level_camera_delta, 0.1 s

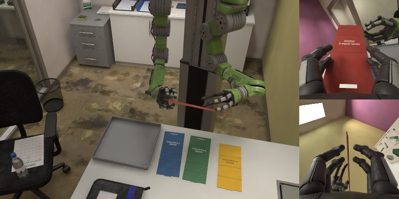R 77 857 1008, 28 -45 -85, -26 82 -51, 20, tips 18 -18 147, 18 18 146, -18 17 147, -18 -20 146. L 258 849 971, -93 4 -38, -31 51 81, 84, tips 18 50 147, 18 -50 147, -18 -56 146, -18 57 146. Base. Camera 1250, -2 64 76, 100 2 0

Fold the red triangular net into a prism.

R506489484492497499492t500505500i500495500m500494500r500504500 L500500500500500500501t500500501i500500500m500547494r500453494 B500500500
